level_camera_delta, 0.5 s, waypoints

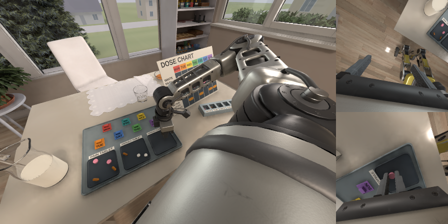R -14 441 291, 0 100 0, 24 0 -97, 17. L -360 127 -210, 0 100 0, 67 0 74, 110. Base. Head -48 46. Camera 1234, 0 72 70, 100 0 0

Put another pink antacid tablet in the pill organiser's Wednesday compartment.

R614466561500500500497 L500500500 B500500500 E500500
